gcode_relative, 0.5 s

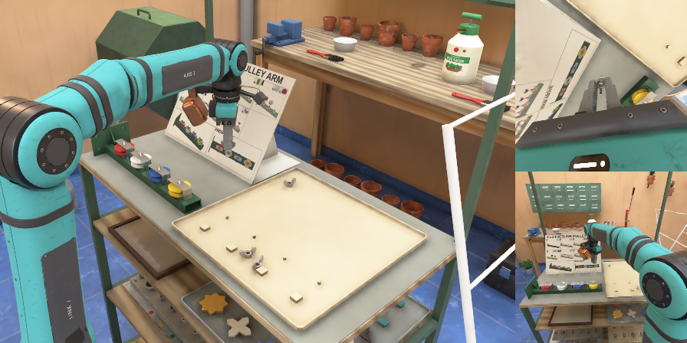R 601 242 119, 0 -1 -100, -62 -78 0, 16. Camera -21 -685 667, 53 69 -49, 80 -61 2

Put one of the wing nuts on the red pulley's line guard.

G91 G1 X-62.9 Y101.0 Z-1.5 A-0.1 B0.1 C0.2 S7.8
